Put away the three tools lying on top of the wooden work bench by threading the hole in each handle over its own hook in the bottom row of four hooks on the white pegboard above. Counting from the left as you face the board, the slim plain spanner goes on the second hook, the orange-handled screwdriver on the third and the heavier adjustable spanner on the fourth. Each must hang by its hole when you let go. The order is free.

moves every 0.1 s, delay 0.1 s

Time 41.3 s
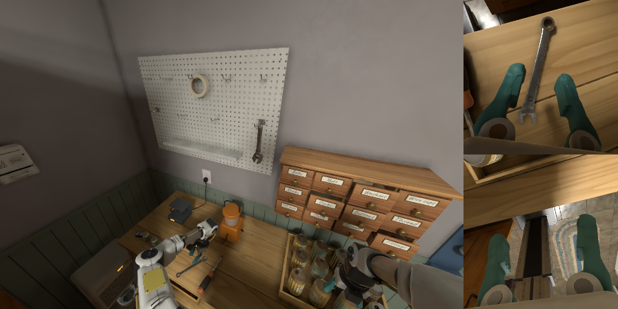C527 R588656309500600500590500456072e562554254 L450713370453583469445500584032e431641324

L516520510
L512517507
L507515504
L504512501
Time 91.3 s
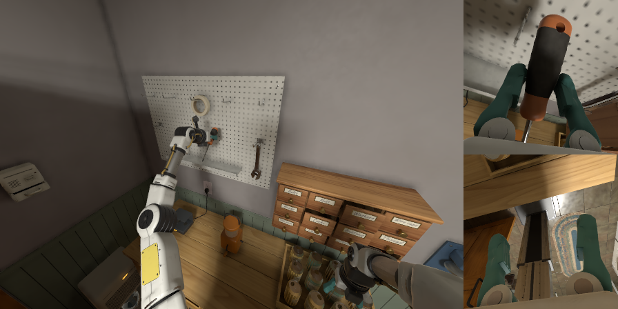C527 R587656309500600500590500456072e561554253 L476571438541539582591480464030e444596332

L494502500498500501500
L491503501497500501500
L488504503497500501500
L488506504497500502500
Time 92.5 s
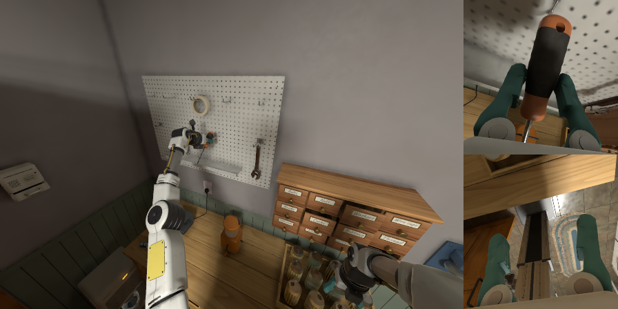C527 R587656309500600500590500456072e562554253 L470578443540545580592481465030e451595334

L502504499
L502504499
L502504500
L502504500501500499500
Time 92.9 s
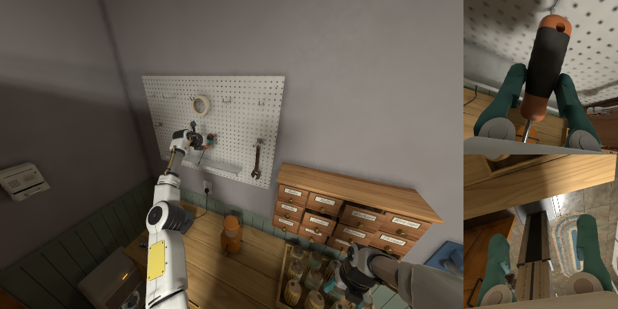C527 R587656309500600500590500456072e562554253 L470580444540545580592481465030e450596334

L502505500
L502505500502500499500
L502505500503501499500
L502505500504501498500
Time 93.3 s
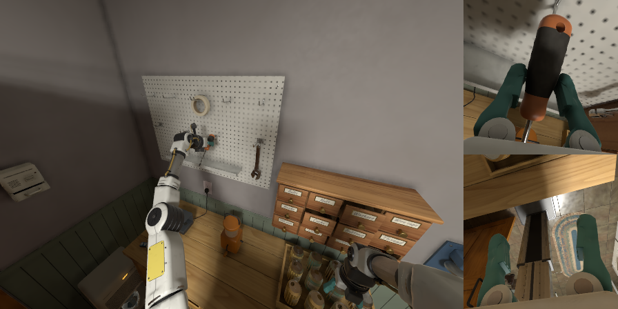C527 R587656309500600500590500456072e562554253 L471583445540544581592480465030e449598334

L502504500505500498500
L502502500504500498500
L501501499503500498500
L501501498
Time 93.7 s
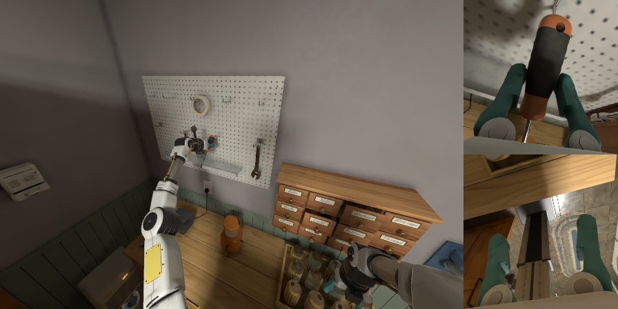C527 R587656309500600500590500456072e562554253 L471585446542537583591480463030e444603334

hold
hold
L500500498500500501527
hold
hold
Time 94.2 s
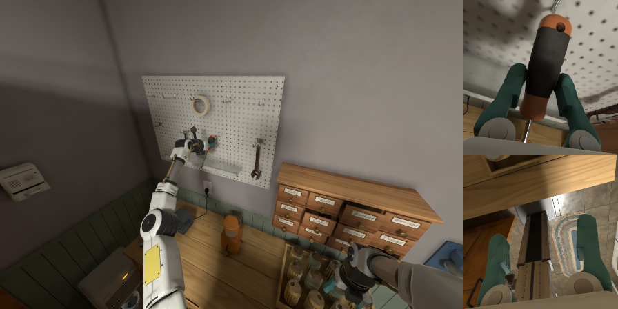C527 R587656309500600500590500456072e561554253 L471585447542535584591480463030e444604334

hold
hold
L501498497
L501498496
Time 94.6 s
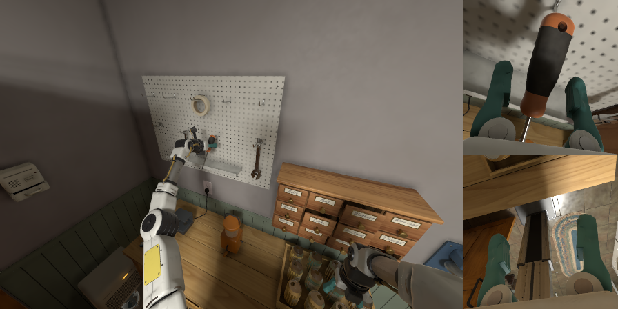C527 R587656309500600500590500456072e562554253 L471585447542536583591480463057e444604334

L499497493
L496495489
L493492482
L490490476
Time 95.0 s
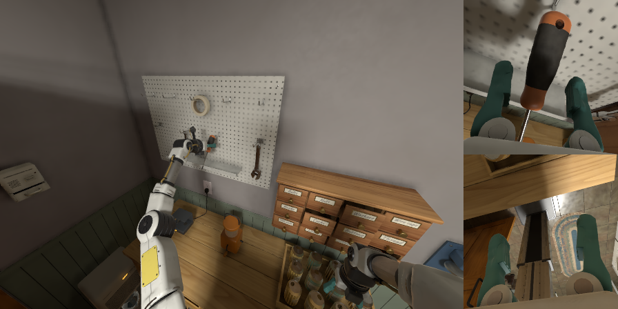C527 R587656309500600500590500456072e561554253 L469584443542536584591480463057e439605332

L487487471
L486486468
L485485466
L485485466e477496479
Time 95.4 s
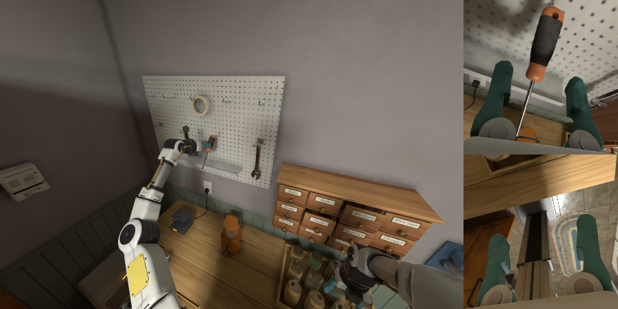C527 R588656309500600500590500456072e562554253 L464579431542535584591480463057e429606325

L487486469e480494479
L490489473
L492491479
L494493486
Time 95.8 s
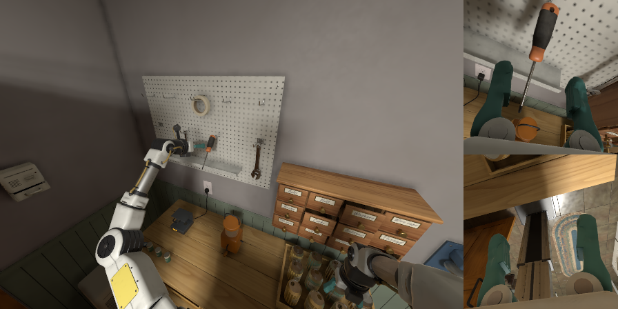C527 R588656309500600500590500456072e562554254 L459575422542535584591480463057e423604319

L497496492
hold
hold
hold
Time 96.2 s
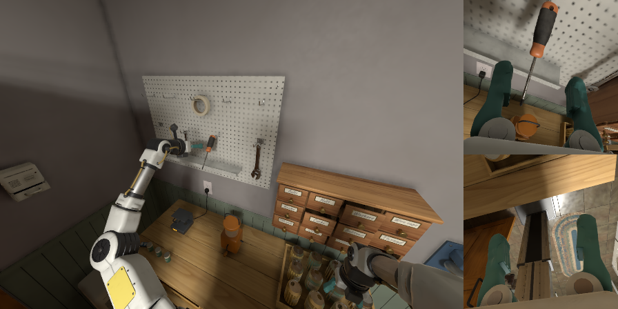C527 R588656309500600500590500456072e562554254 L458574420542536583591480463057e421604316

hold
hold
hold
hold
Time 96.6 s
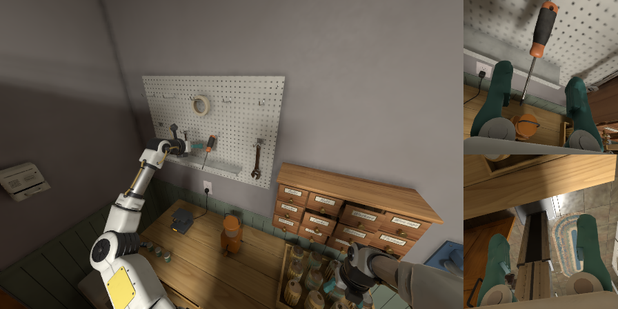C527 R588656309500600500590500456072e562554254 L458574419542536583591480463057e421604317

hold
hold
hold
hold
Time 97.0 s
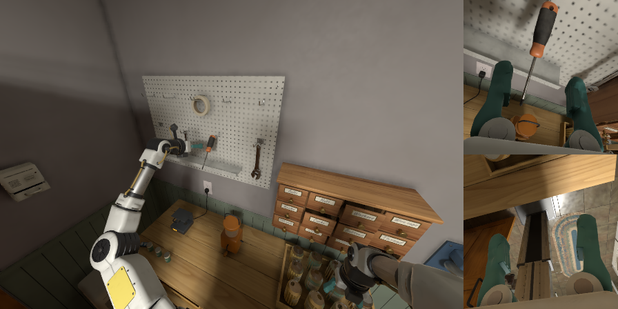C527 R588656309500600500590500456072e562554254 L458574419542536583591480463057e421604317

done
